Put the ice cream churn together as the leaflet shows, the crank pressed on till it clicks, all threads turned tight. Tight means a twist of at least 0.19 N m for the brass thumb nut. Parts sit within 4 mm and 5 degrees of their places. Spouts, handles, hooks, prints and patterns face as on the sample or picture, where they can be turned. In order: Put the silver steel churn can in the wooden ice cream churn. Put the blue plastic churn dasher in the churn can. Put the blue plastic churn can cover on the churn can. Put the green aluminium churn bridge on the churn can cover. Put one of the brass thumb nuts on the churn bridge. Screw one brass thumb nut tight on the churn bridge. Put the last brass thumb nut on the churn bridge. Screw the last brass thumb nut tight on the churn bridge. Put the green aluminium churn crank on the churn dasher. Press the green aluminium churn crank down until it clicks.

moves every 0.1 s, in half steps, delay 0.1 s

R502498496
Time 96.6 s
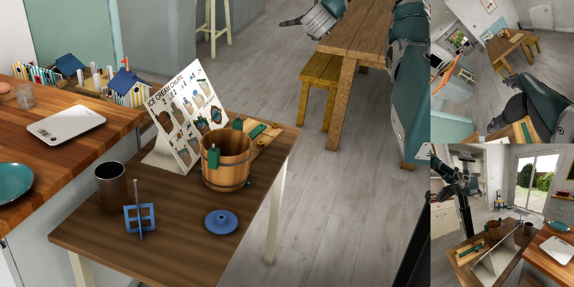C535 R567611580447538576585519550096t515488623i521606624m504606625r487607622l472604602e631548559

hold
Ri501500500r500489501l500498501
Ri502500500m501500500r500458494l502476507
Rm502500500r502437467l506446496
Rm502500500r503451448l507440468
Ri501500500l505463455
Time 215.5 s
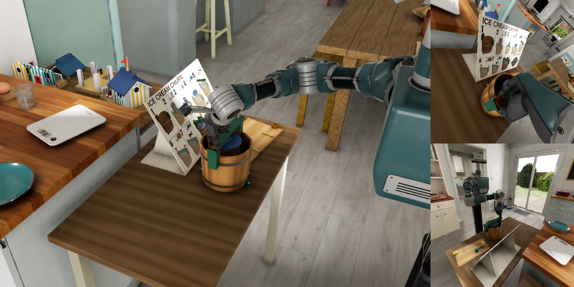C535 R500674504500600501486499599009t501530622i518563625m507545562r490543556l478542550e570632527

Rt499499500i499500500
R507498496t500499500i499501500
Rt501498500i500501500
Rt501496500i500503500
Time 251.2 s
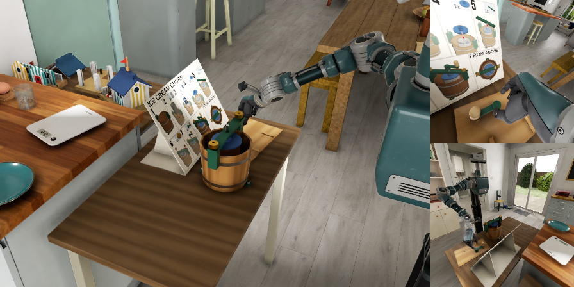C535 R527703586467594495484499599023t515521624i515573625m507543574r490540566l479539560e619619545

R500498497
hold
R500500497
R500504497
R500512497501498501500
R500522497
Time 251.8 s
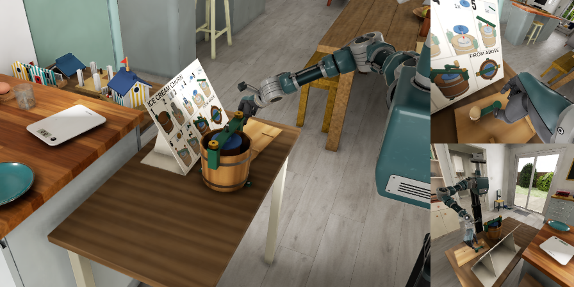C535 R527704586466594496484499599023t515521624i515573625m507543574r490540566l479539560e619620545

R502530496501498499500
R502532496
R503528497
R503526497
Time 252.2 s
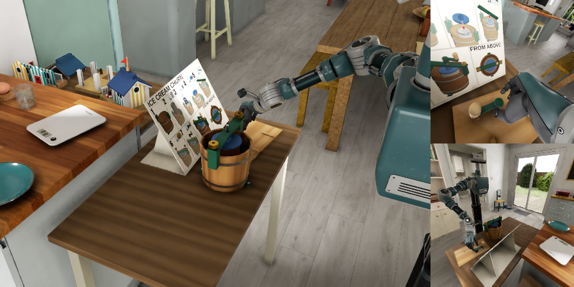C535 R527710586467594496482498598023t515521624i515573625m507543574r490540566l479539560e617622545

R501524499
R499520496
R500514497
R502506496
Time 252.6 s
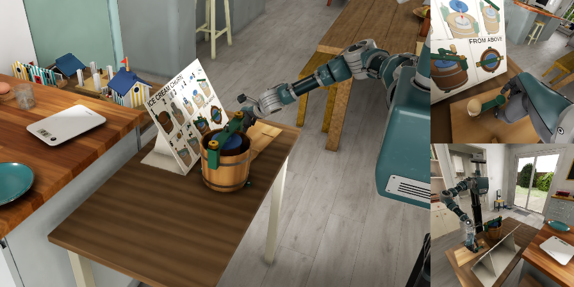C535 R527715586467594496482498598023t515521624i515573625m507543574r490540566l479539560e615625544

hold
hold
R501498499
Rt500504500i500495500
hold
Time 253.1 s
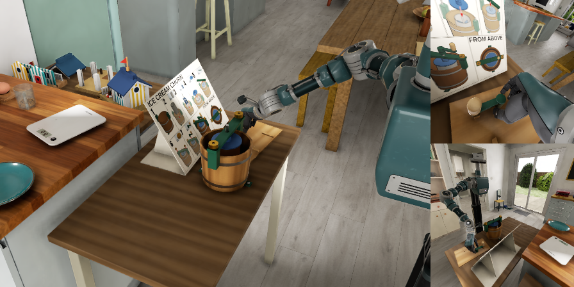C535 R527716586467594496482498598021t515521624i515572625m507543574r490540566l479539560e615626544

Rt500504500i500494500
Rt500504500i500494500
Ri500494500
Rt500504500i501494500
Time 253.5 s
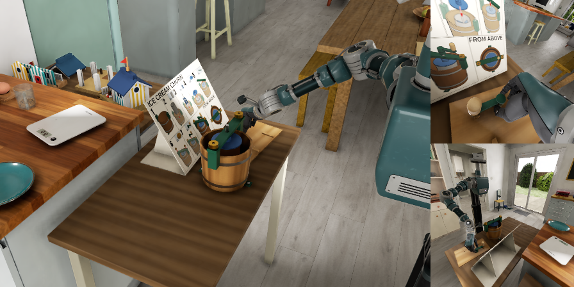C535 R527716586467594496482498598014t515526624i515566626m507543574r490540566l479539560e615626544

Rt500505499i501494498l500500499
Rt501514496i502487495m500500497r500500498l500500497
Rt502520494i503482493r500500497
Rm500500497r500500497l501500497
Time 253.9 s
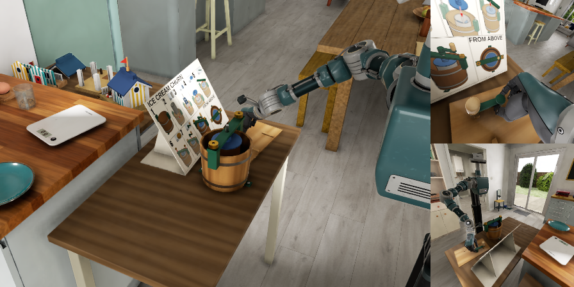C535 R527716586467594496482498598011t515527624i515563625m507544573r490540565l479539558e615626544

Rt501514496i502486496m500500497r500500497l501501497
Rm500500497r500500497
Rm500500497r500500497l500500498
Rm500500497r500500497l500500498
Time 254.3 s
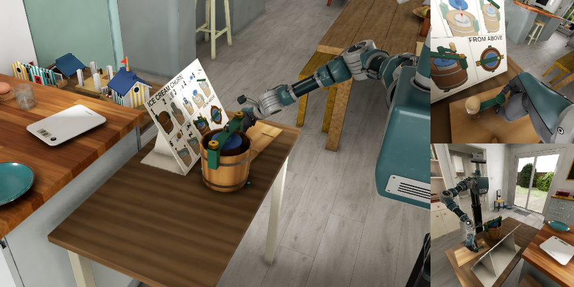C535 R527716586467594496482498598010t515528624i515563625m507544569r490540561l479540555e615626544

hold
Rm500500497r500501498l500501498
hold
Rm500500497r499501499
hold
Rm499501498r499501499l500501499
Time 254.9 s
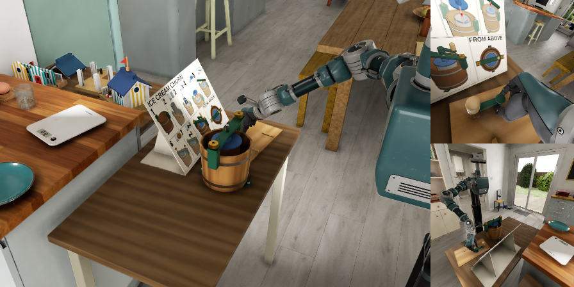C535 R527716586467594496482498598011t515528624i515563625m507544563r490541557l478541552e615626544

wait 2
R500490497r500502499e496494501
R500478497e504488502
R500456497e512476505
R502436496e519470507
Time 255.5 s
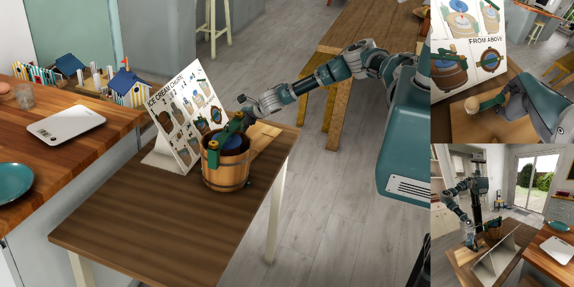C535 R527713586467594496482498598011t515528624i515563625m506545562r490543556l478542551e616623544

R501414499e528460507
R500400497500502500500
R500392494
R499390490500504500500t501518495i503482494
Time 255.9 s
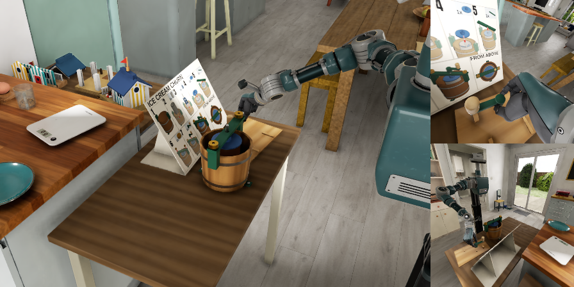C535 R527696585467594496483498599011t515528624i515563625m506545562r490543556l478542551e622615546

R496394477t502521493i504479492
R491400460500504500500t502524492i504476491
R484412440t503527490i505473489
R480424424499504501500t504530488i506471487
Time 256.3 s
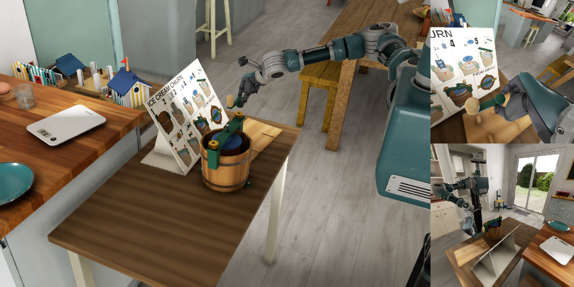C535 R526677581467594497486498599010t515528624i515563625m506545562r490543556l478542551e626611546

R477438411t504532487i506470486e486486502
R476448406500502500500e476488503
R473458401500502500500e469488504
R475462399500504500500
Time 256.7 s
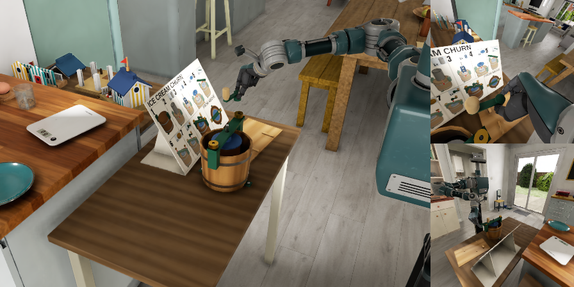C535 R522664565466594497488498599010t515529624i515563625m506545562r490543556l478542551e624608546

R475464397
R475468397500502500500
R474476395500502500500
R475488399500504500500t503528489i505472487
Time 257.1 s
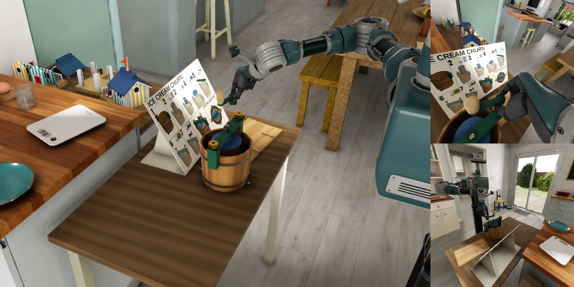C535 R517657545466594498490498599010t516529624i515563625m506545562r490543556l478542551e614608546

R478510415t502521493i504479492e438502493
R485526438499502499500t501513496i502486495r500500499l500500499
R494530466
R500524484
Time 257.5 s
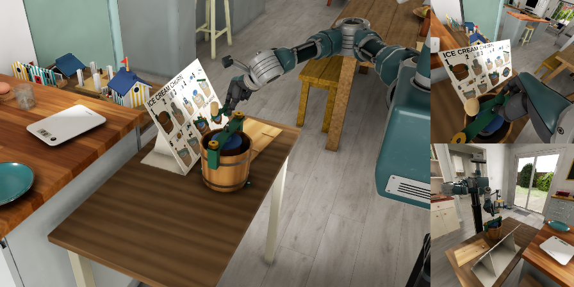C535 R512659527466594499492498600011t515528624i516563625m506545562r490543555l478542550e600609545

R502512496l500500501
hold
R500500497
hold
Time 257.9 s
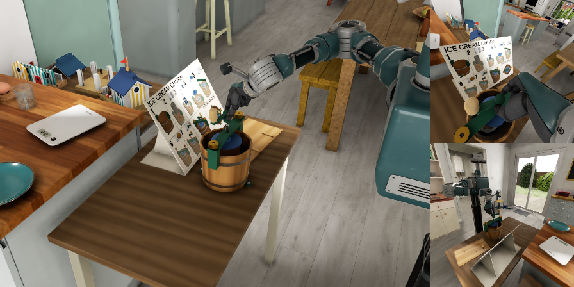C535 R512661526466594499492498600011t515528624i516563625m506545562r490543555l478542551e600610545

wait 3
R501500499500502503500
R503502497
R503506497498500504500
R503508497498500507500
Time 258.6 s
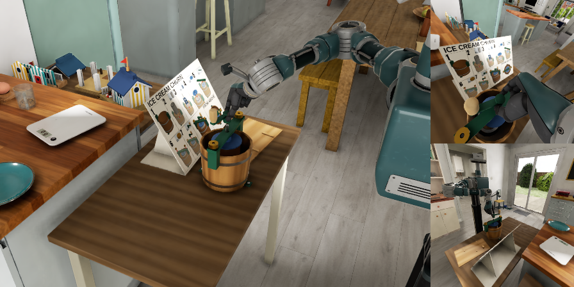C535 R512662526464593499493499600011t515528624i516563625m506545562r490543555l478542551e601610545

R504508499498500507500
R503508497498500504500t502515496r500500501
R503510497498500504500
R503510497
